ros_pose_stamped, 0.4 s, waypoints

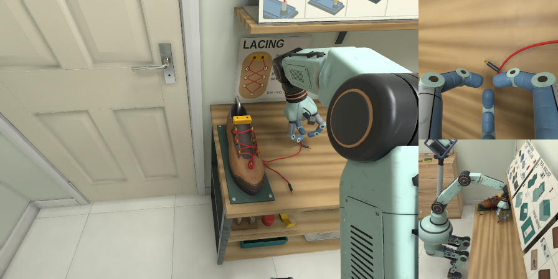R 513 -160 857, -25 -40 -88, 47 75 -47, 17, tips 0 -17 133, 14 8 133, -14 8 132. Base. Head -5 46. Camera 91 203 1305, 70 -6 -72, -8 -100 0
pose: {position: {x: 0.5128, y: -0.1604, z: 0.8572}, orientation: {x: -0.270, y: -0.932, z: 0.233, w: 0.069}}
gripper: {position: 0.0170}
thumb: {thumb_x: 0.0000, thumb_y: -0.0168, thumb_z: 0.1326}
index: {index_x: 0.0143, index_y: 0.0080, index_z: 0.1326}
middle: {middle_x: -0.0141, middle_y: 0.0081, middle_z: 0.1325}
base: {forward: 0.0000, left: 0.0000, turn_left: 0.000}
head: {pan: -0.082, tilt: 0.799}

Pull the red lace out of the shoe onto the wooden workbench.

pose: {position: {x: 0.5089, y: -0.1611, z: 0.8522}, orientation: {x: -0.262, y: -0.934, z: 0.234, w: 0.069}}
gripper: {position: 0.0169}
thumb: {thumb_x: 0.0000, thumb_y: -0.0169, thumb_z: 0.1324}
index: {index_x: 0.0138, index_y: 0.0081, index_z: 0.1327}
middle: {middle_x: -0.0139, middle_y: 0.0079, middle_z: 0.1323}
base: {forward: 0.0001, left: 0.0000, turn_left: 0.000}
head: {pan: -0.085, tilt: 0.799}
